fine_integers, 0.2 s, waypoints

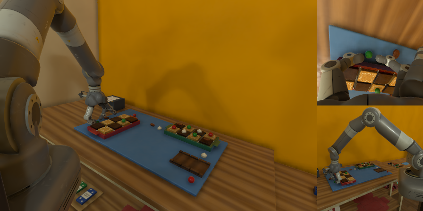R 689 1 28, 6 -3 -100, 90 -42 7, 29, tips 0 -28 158, 30 125 157, 0 25 160, -30 119 162. Base. Camera -200 -232 437, 94 -10 -32, -8 -99 9
68878,148,2815,26001,16524,505,2945,0,-2778,15806,3034,12500,15665,0,2497,16012,-3034,11882,16208,0,0,0

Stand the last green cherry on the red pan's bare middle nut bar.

68887,156,2102,25996,16514,511,2958,0,-2811,15879,3034,12538,15688,0,2457,16003,-3034,12441,15647,1,0,1
